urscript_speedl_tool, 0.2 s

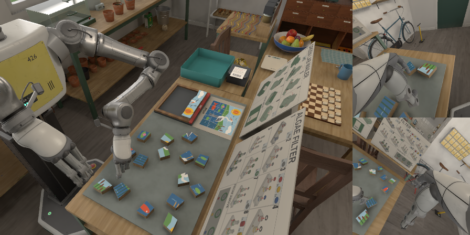R -271 492 321, 0 100 0, 89 0 -46, 104, tips 9 -10 133, 25 112 135, 7 113 135, -11 113 131. L -234 775 488, -26 96 -9, -36 -1 93, 34, tips 14 -16 125, 16 -85 126, 7 -47 80, -11 -43 71. Base. Camera 835, 1 70 71, 100 -1 0

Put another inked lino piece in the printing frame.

speedl(in_tool([-0.002, 0.000, 0.000, 0.00, 0.00, 0.00]), a=5) # right
rq_move(0) # right
set_thumb([0.000, 0.000, 0.000]) # right
set_index([0.000, 0.000, 0.000]) # right
set_middle([0.000, 0.000, 0.000]) # right
set_ring([0.000, 0.000, 0.000]) # right
speedl(in_tool([0.116, -0.061, 0.057, 0.20, 0.02, -0.72]), a=5) # left
rq_move(172) # left
set_thumb([0.000, 0.000, 0.000]) # left
set_index([0.000, 0.000, 0.000]) # left
set_middle([0.000, 0.000, 0.000]) # left
set_ring([0.000, 0.000, 0.000]) # left
set_base([0.000, 0.000, 0.00])
